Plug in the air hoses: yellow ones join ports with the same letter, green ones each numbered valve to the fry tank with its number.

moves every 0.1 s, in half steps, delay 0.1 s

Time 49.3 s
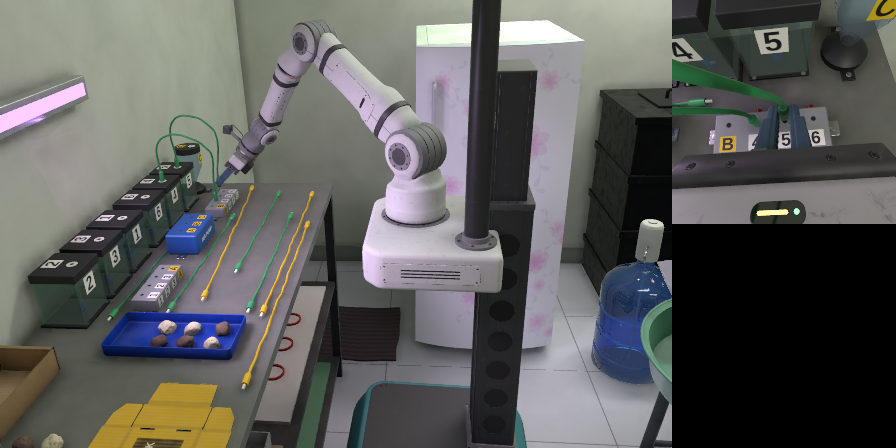C524 R400663699430571508512500599011e484551650

hold
hold
hold
R499504498
R499508498
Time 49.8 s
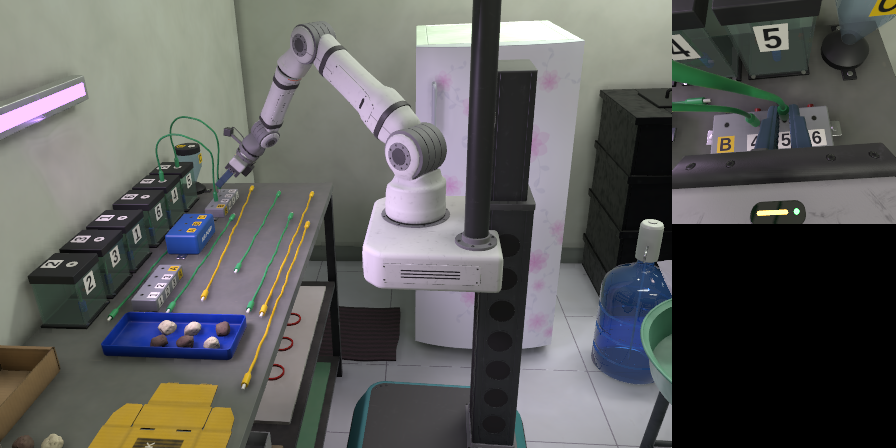C524 R400663699430571509512500599011e484551650

R499512498
R500512500
R500512500
R500514500
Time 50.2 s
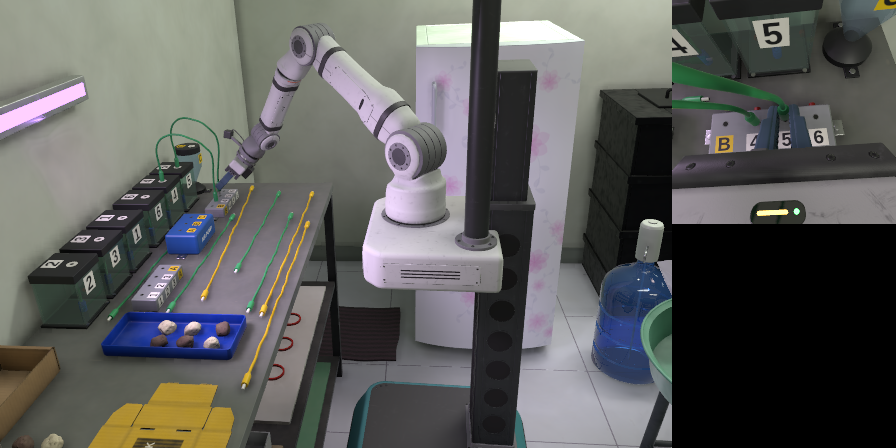C524 R400665698430571509512500599011e483553651

R500522500499500498500
R500528500499500496500
R498538499498500494500
R498542499498500492500
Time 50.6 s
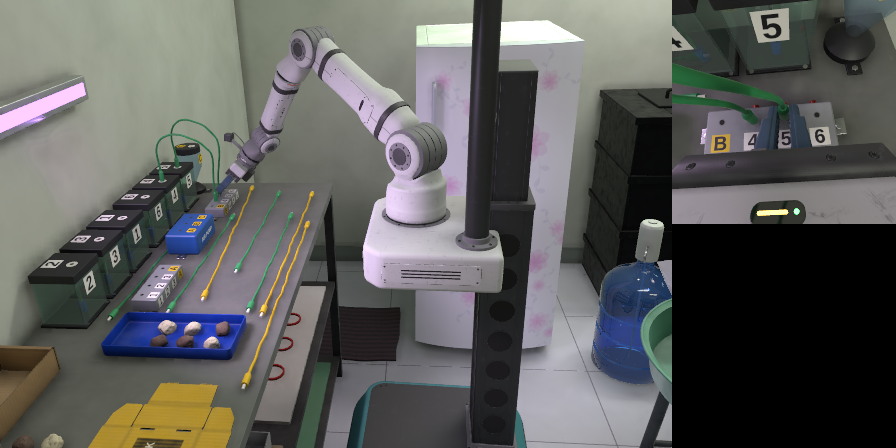C524 R400668698430571508512500599011e482555651

R498546499
R498548499
hold
R499536498
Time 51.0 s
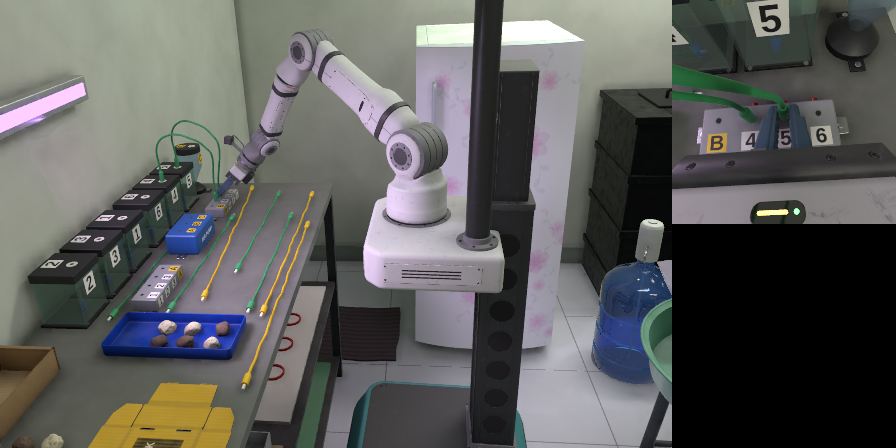C524 R400670698430571508512500599011e481556652

R500524500498500494500
R500510500499500498500
R500500500498500501500
R502494499499500502500
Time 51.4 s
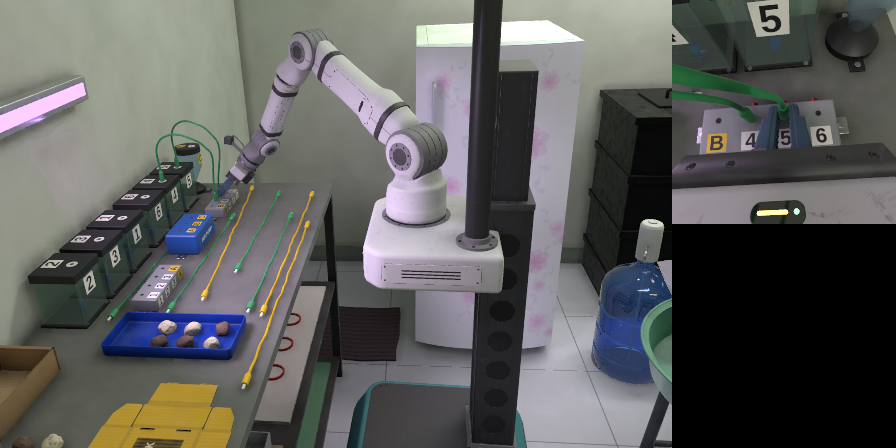C524 R400670698430571508512500599011e482555652

R502492499
hold
hold
R502492499501500502510
hold
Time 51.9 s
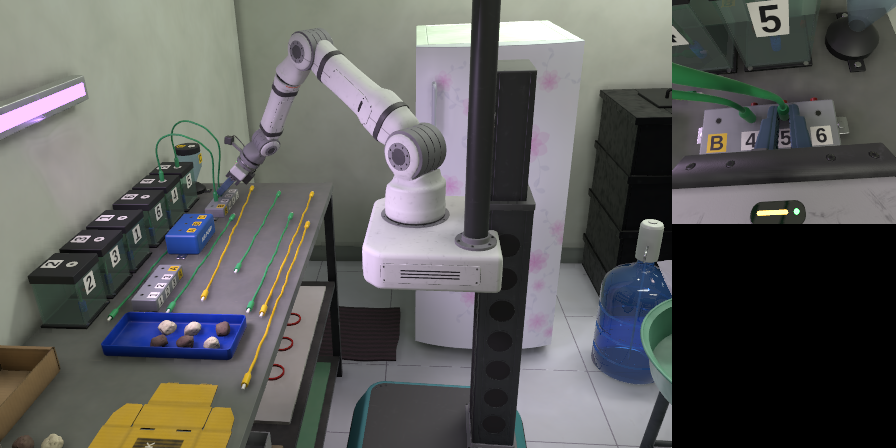C524 R400670698430571508512500599011e482555652

hold
R502500499
R506496498
R520478496
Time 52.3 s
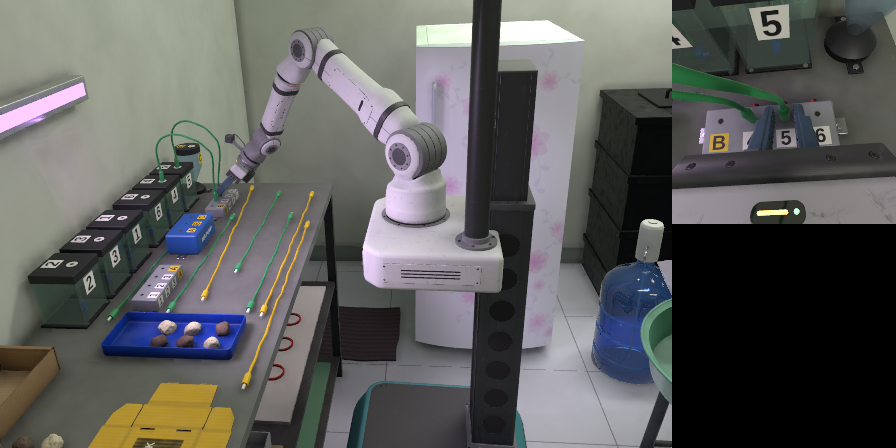C524 R400669698429570508512500599021e483554651

R535462490498502492500
R544458479496502480500
R542466465496504470500
R535478457494506464500
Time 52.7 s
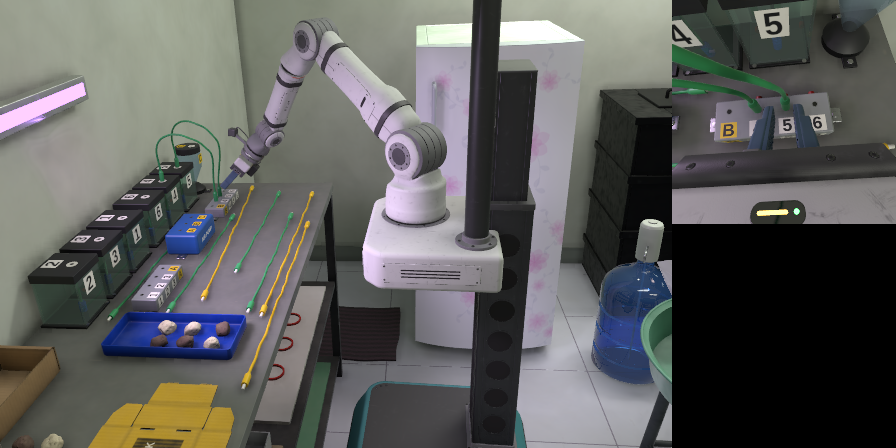C524 R406663696433574508513501599021e486547649

R530488452494510464500
R526494445492514465500
R525496435493518467500
R522496423491524467500
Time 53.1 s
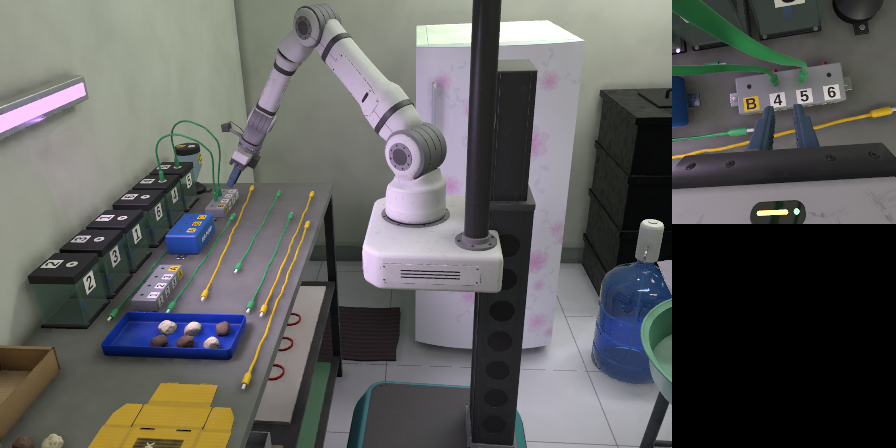C524 R412659687453588509519501598021e487539640

R522496415491528469500
R519498412490532472500
R514498409488534474500
R507498407487534477500
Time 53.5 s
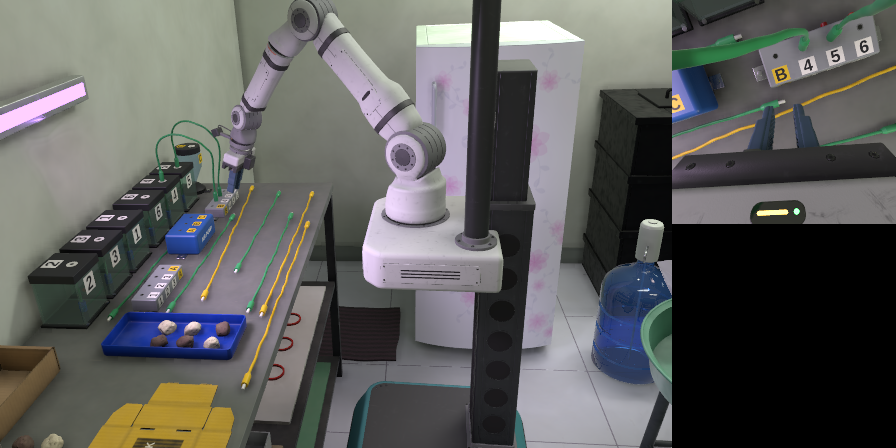C524 R417658669476597510539500592021e484533626

R502498404488534479511
R497498403486536479500
R492500405484536482500
R483500405485536483500
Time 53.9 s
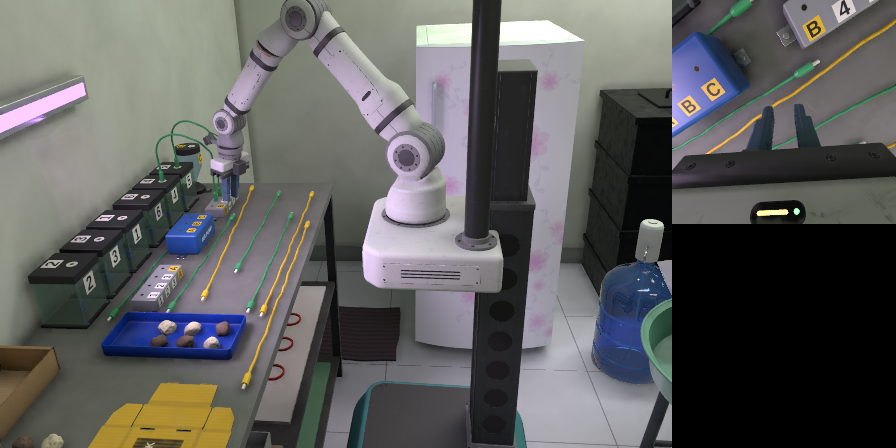C524 R417657650493600506560500580032e480533618

R480500406483536484500
R477498405483536484500
R473498406482536487500
R471500404482536488500
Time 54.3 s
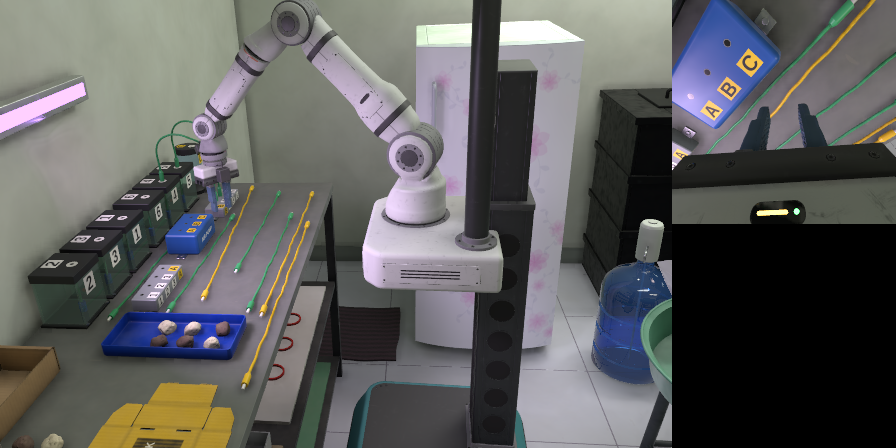C524 R413657631504600496578500563032e475535611

R468502403480536489500
R466502404481536491500
R467502405479536493500
R466502404479536493500
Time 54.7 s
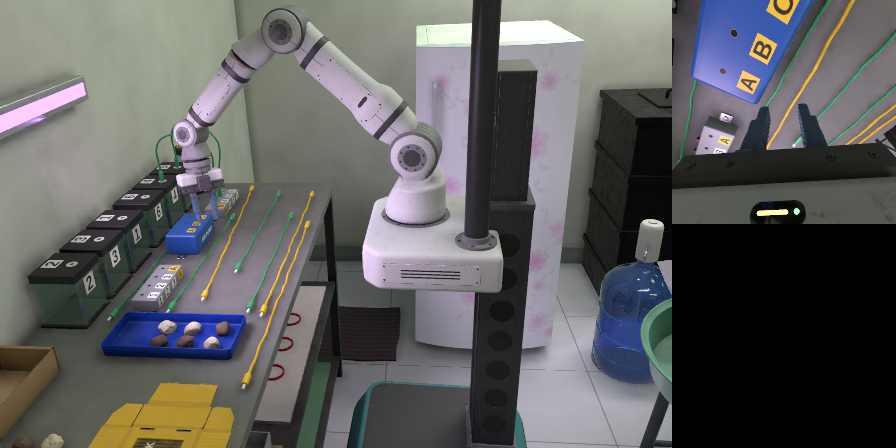C524 R407658611509598482591500541032e470539606

R462502405480536495500
R462506405480536495500
R461506405479536498500
R461506405479538498500
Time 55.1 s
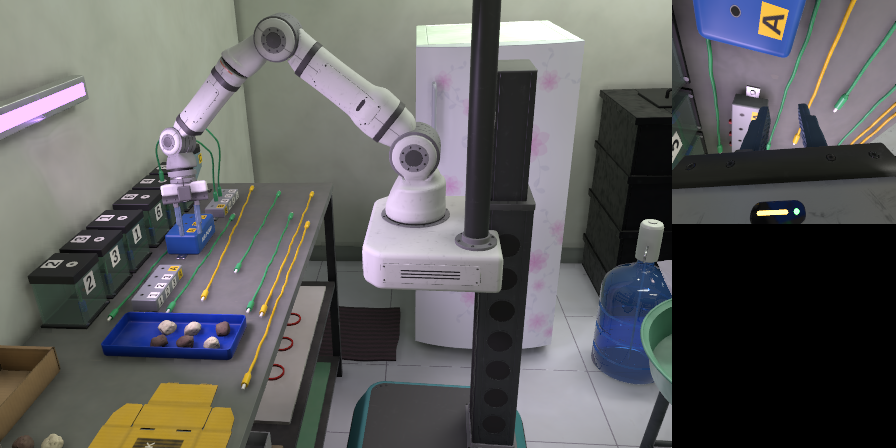C524 R400659592506594467599500517032e465542601

R459508406479538500500
R455508407480538502500
R451510410480536504500
R448512411480536504500
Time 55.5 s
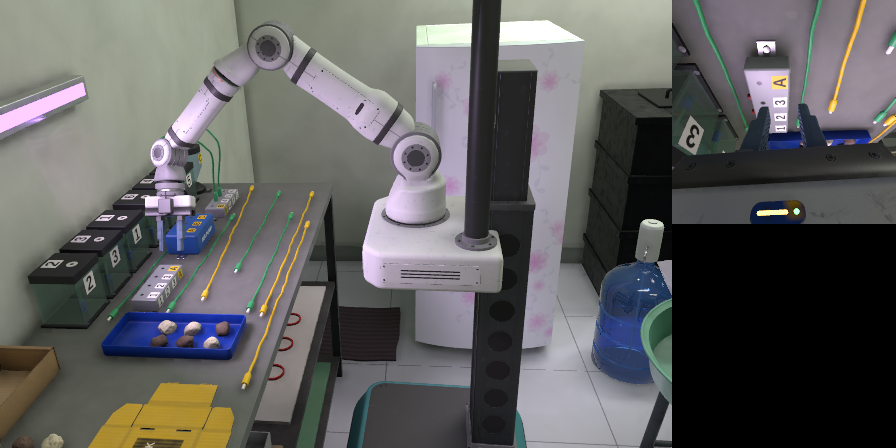C524 R393660575498590455600499494032e463545596

R444512412481538505500
R440516415481538507500
R437518418481536507500
R439526426485534506500
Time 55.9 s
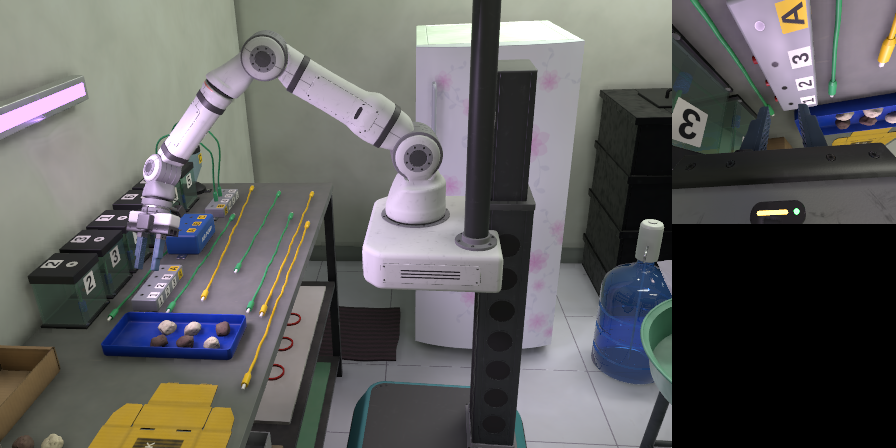C524 R380663555480582446594500465032e458551587

R445530439488528508500
R458532456493518506500
R473530472495510505500
R486518487499506502500
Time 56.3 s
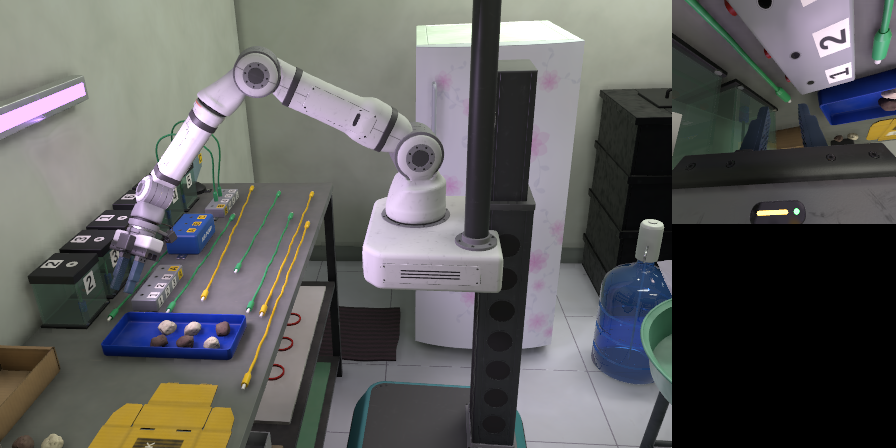C524 R371669543469577445587499450032e454558582

R497508497
hold
hold
R499502498
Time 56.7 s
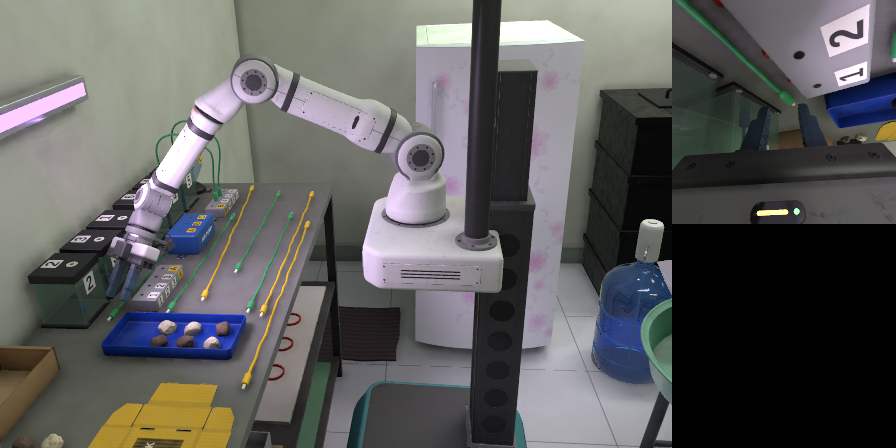C524 R370671542467577445586500449032e454559581

R498512492
R496526485
R493530481
R491526482
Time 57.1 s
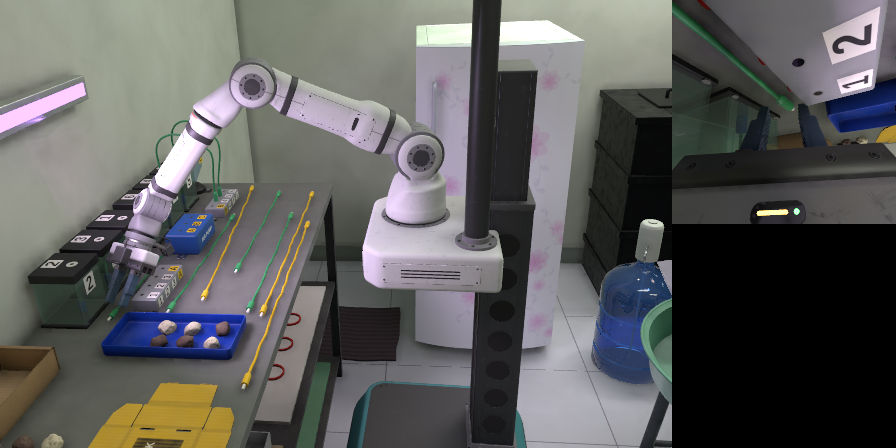C524 R369675540467577445586500449032e452563580

R492518486
R495514489
R496506493
hold
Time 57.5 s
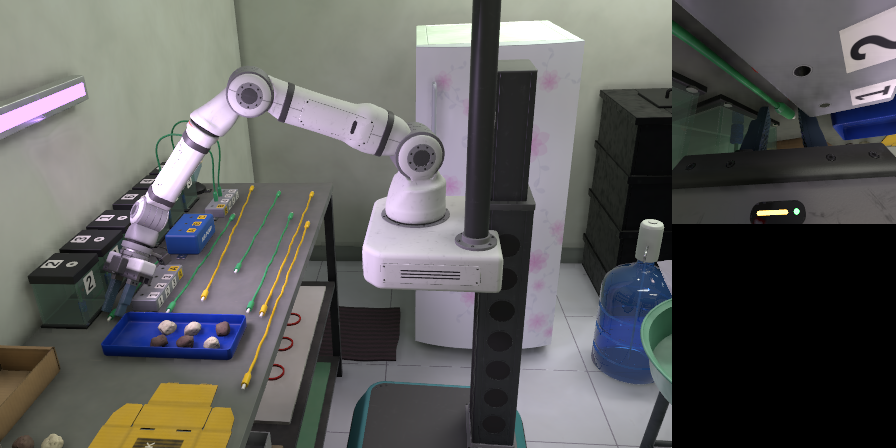C524 R367678538467577445586500449032e451565579

R500500500498498501468
hold
R500500500500500500500
hold
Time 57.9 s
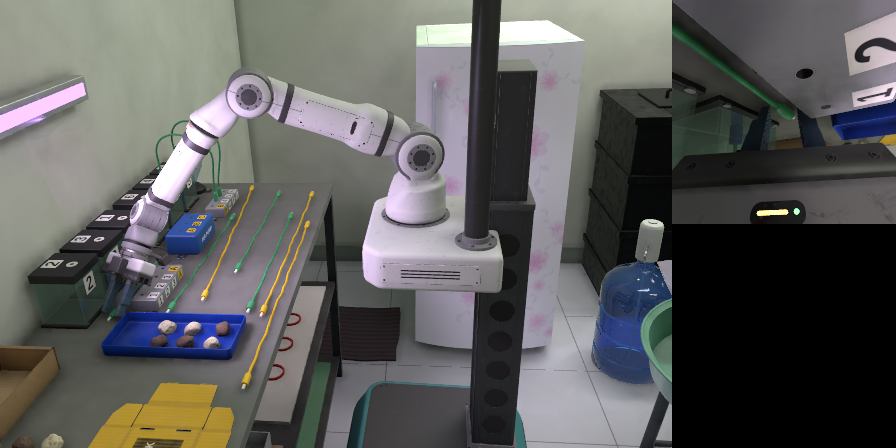C524 R367678538468576444586499449022e450566579

hold
hold
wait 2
R508478500502498499500
R521454500504496499500
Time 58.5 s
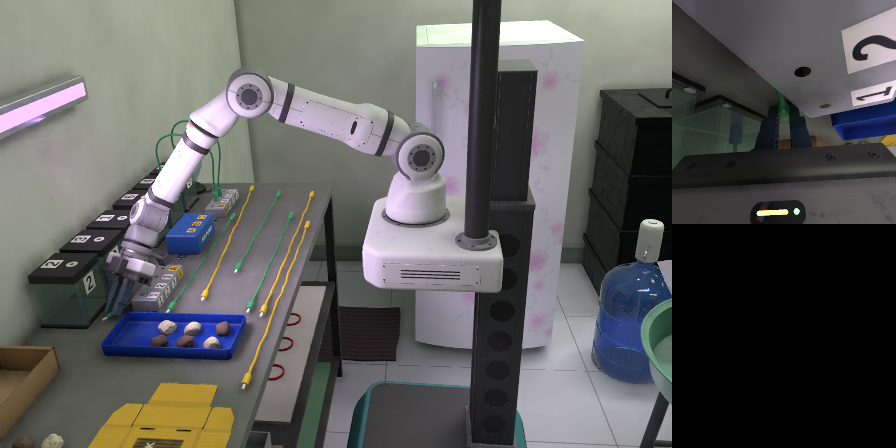C524 R368678538467576444586500449011e451565579

R544430502507490496500
R565424509511486495500
R580422517516482491500
R588424525518480491500
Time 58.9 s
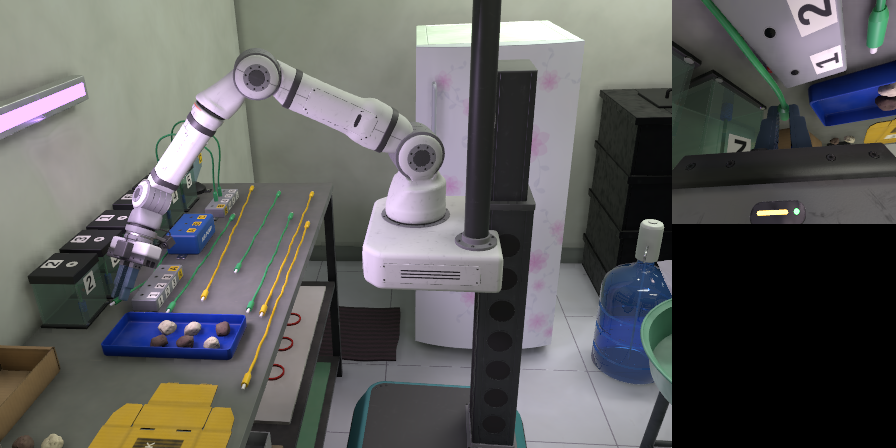C524 R377665539473580447589501455011e460550579

R589426535520478490500
R588430548522476490500
R585432557523476492500
R581434564524476491500
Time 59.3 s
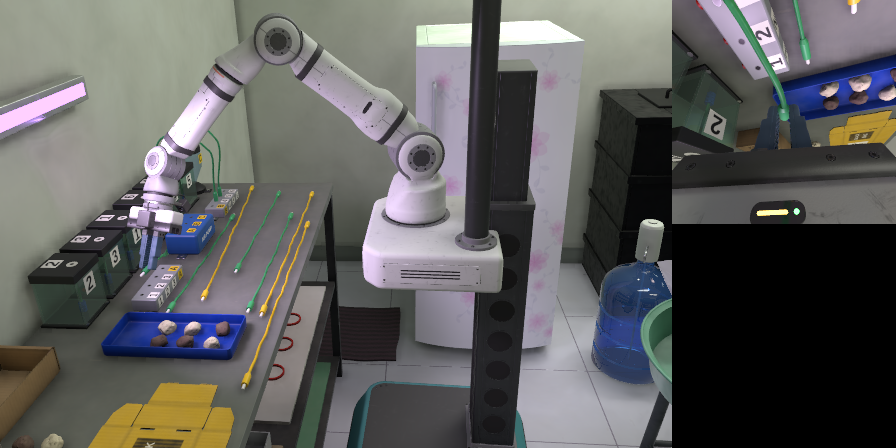C524 R394650547485588456595501470011e473534582

R578436569525476493500
R577434572525476493500
R576432570524476495500
R577430567526478495500
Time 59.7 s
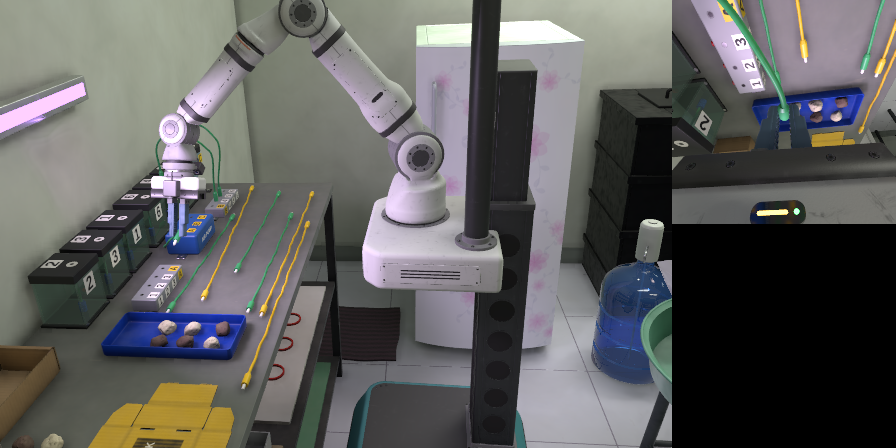C524 R410637560495595469599501486011e488522585

R580430561526478497500
R581426552524478497500
R584422539522478498500
R587420527523480500500
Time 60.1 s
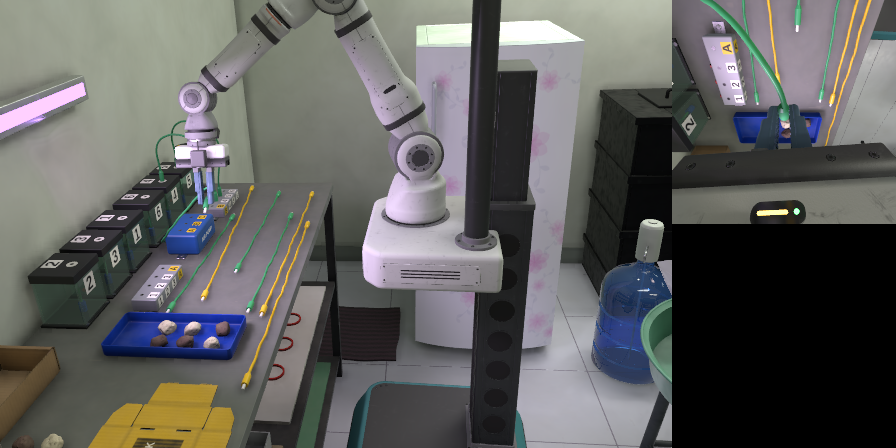C524 R425623572500599484600501501011e506513587

R587418515523480500500
R586416503521480500500
R580414490521480500500
R574416481523478502500
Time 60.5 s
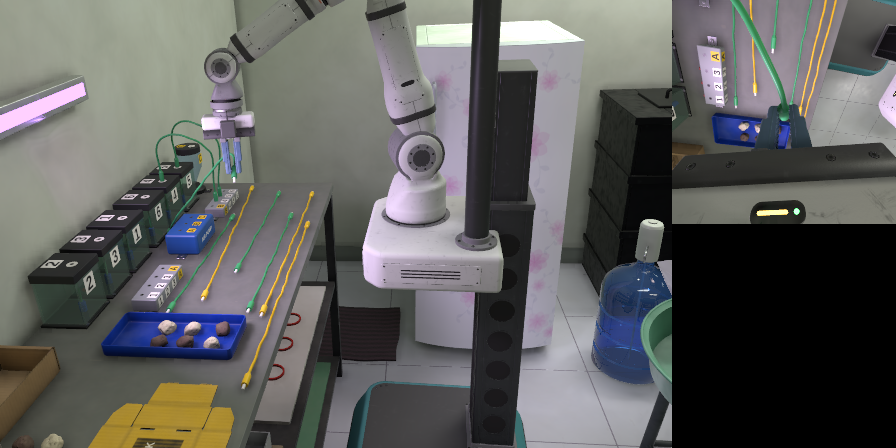C524 R442607574500600499599501515011e528507587

R555422474526476505500
R527436471529474506500
R475464478529474508500
R430494487527476509500
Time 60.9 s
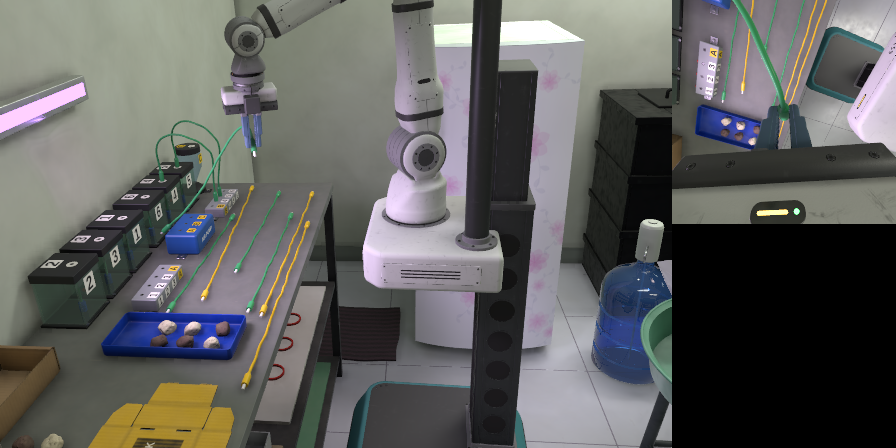C524 R451592569494598517595500532011e537507588

R397520496526478509500
R388534503522480510500
R388540507520482511500
R386544508518482512500
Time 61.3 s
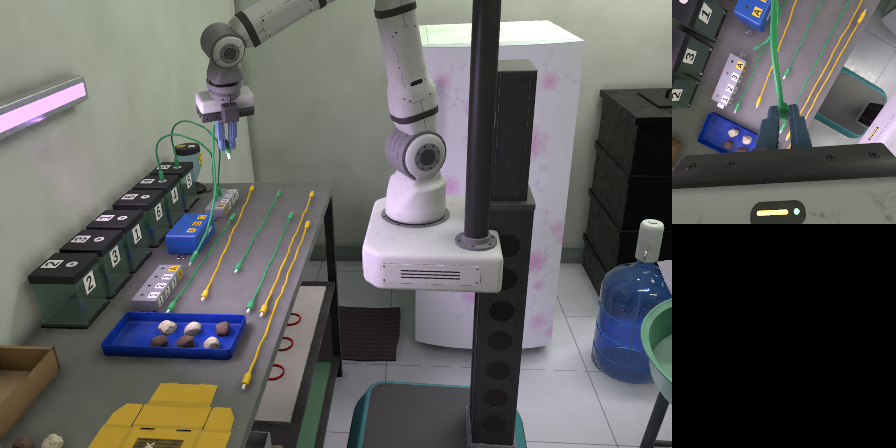C524 R431596568484594531589500546011e520509581

R386546508518482512500
R388548509518482512500
R389548511516482512500
R389550511516482512500
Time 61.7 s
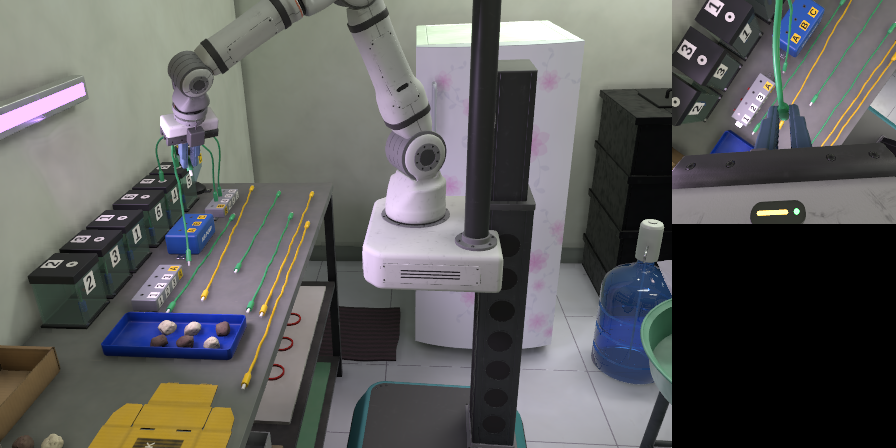C524 R409605570474588540583499556011e502516575

R388550509516482514500
R390552506516482514500
R391552506515482515500
R392554508515482517500
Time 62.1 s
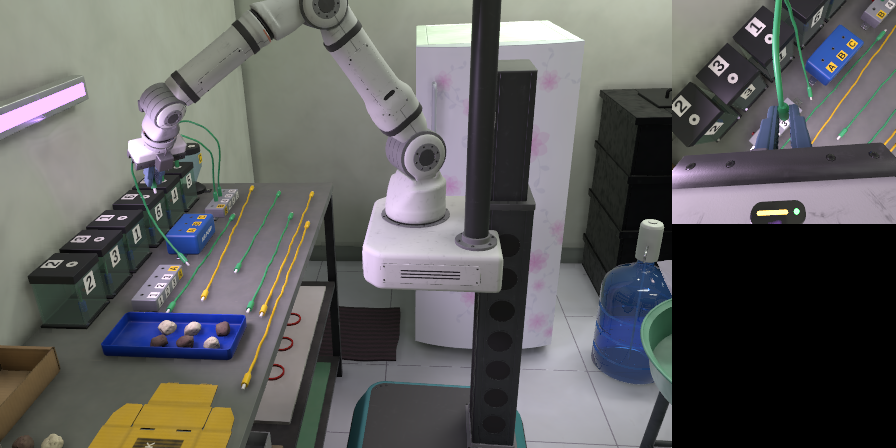C524 R387615571461581545575499566011e485526571

R392556508515480517500
R395556505515480517500
R407554503513482515500
R422550503510486514500
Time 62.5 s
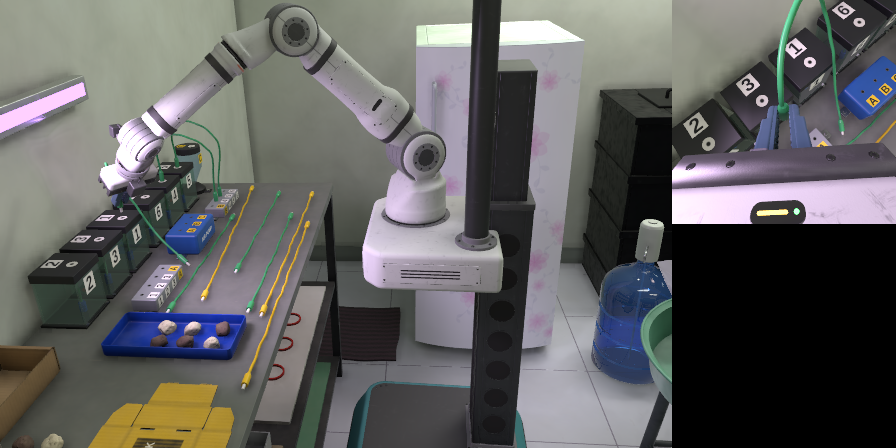C524 R368625571449572547567499574011e474535568

R443542504507490510500
R459536503504492507500
R476528503502494506500
R488524501
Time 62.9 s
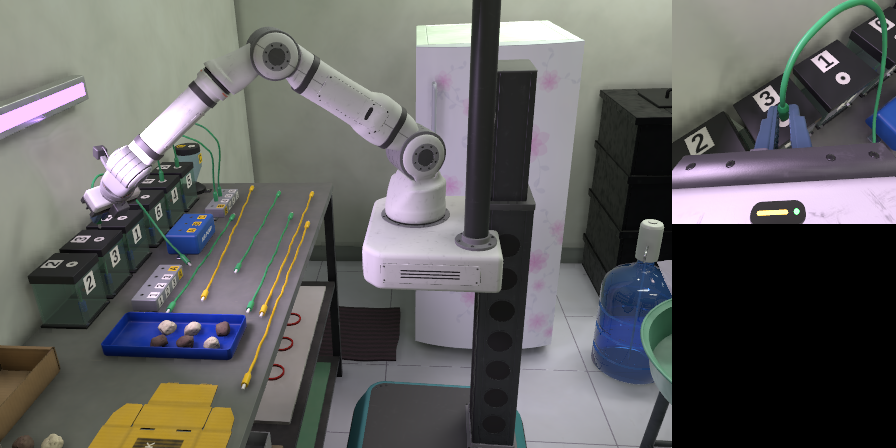C524 R355635571440566546561500579011e465546567

R494514502
hold
hold
hold
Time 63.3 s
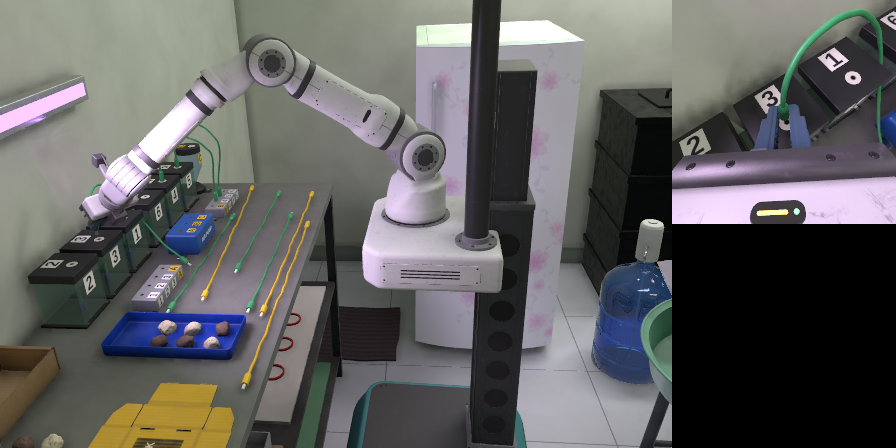C524 R354638572439565545560501580011e464548567

R502498499
R502500499504500499500
R502504499506500500500
R502508499506500500500
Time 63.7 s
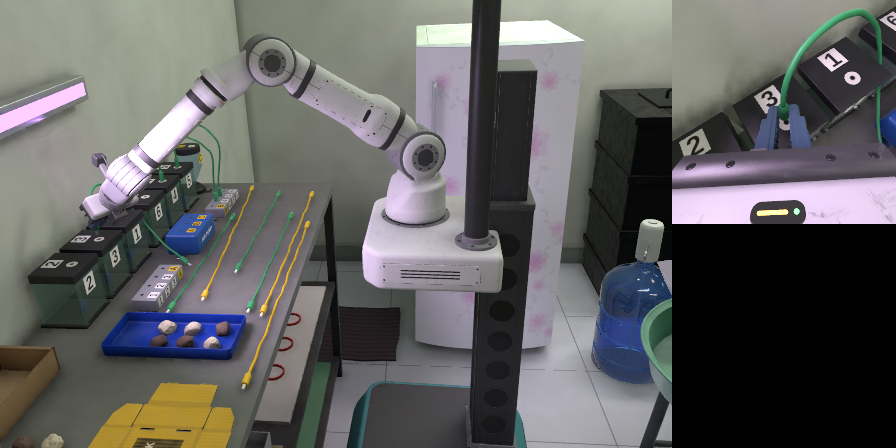C524 R354638572439565546560499580011e463548567

R502512501
R502512501502500499500
R502514499
R500518500
